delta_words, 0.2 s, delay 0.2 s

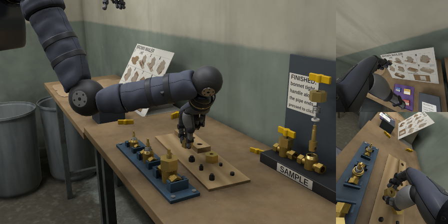R 44 378 932, -4 100 1, -20 -2 98, 21, tips 16 28 124, 24 64 125, 6 64 125, -10 43 56, -22 42 51. L -216 21 1490, 0 100 0, -48 0 -88, 96, tips 15 12 123, 21 -106 124, 4 -106 125, -13 -107 122, -28 -104 102. Base. Camera 448, -1 30 95, 100 3 0

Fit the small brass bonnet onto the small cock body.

R left 31 up 4 away 21 ccw 27 tipleft 1 close 15t500520494i499492498m500489495r499500500l500500500 L down 1 away 1 B500500500
